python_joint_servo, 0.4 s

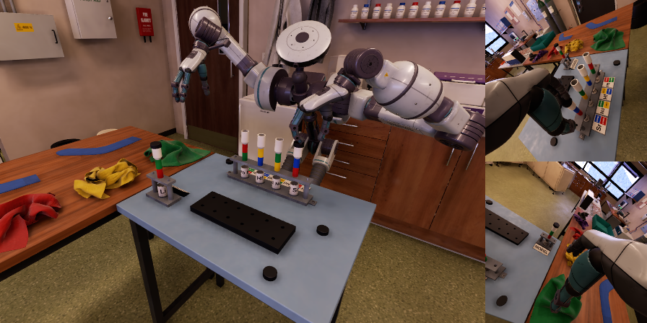R joints 20 134 37 119 102 -57 58, 658 -218 1152, 0 0 -100, 100 0 0, 119, tips 21 -14 152, 30 130 154, 6 130 155. L joints 119 69 -54 120 99 -80 8, 622 260 1078, 0 -1 -100, -71 70 0, 52, tips 21 -21 153, 33 -94 154, 9 -93 154. Torso joints 285. Camera 1387 544 1374, -73 -52 -45, -59 81 1
right.servo_j([0.354, 2.343, 0.637, 2.085, 1.788, -1.000, 1.012])
right.gripper.move(0.119)
right.move_thumb(0.021, -0.014, 0.152)
right.move_index(0.030, 0.130, 0.154)
right.move_middle(0.006, 0.130, 0.155)
left.servo_j([2.085, 1.212, -0.941, 2.094, 1.731, -1.396, 0.137])
left.gripper.move(0.052)
left.move_thumb(0.021, -0.021, 0.153)
left.move_index(0.033, -0.094, 0.154)
left.move_middle(0.009, -0.093, 0.154)
torso.move(0.285)

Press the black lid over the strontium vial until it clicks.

right.servo_j([0.344, 2.349, 0.637, 2.079, 1.787, -0.996, 1.012])
left.servo_j([2.071, 1.228, -0.982, 2.101, 1.715, -1.355, 0.123])
left.gripper.move(0.053)
left.move_index(0.034, -0.095, 0.155)
left.move_middle(0.009, -0.095, 0.154)
torso.move(0.286)
